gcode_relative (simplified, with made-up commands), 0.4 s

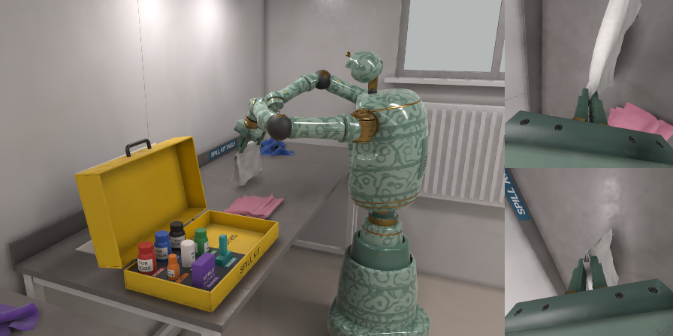R 589 58 182, 41 1 -91, -91 0 -41, 11. L 593 221 181, 41 1 -91, -91 -1 -41, 4. Base. Camera -252 1864 667, 41 -86 -30, -90 -43 -1

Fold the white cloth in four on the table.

T1 G91 G1 X-10.2 Y0.0 Z-20.9 A0.0 B-2.2 C-0.5 S5.7
T2 G91 G1 X-10.7 Y1.1 Z-20.9 A-0.4 B-1.9 C0.1 S5.9
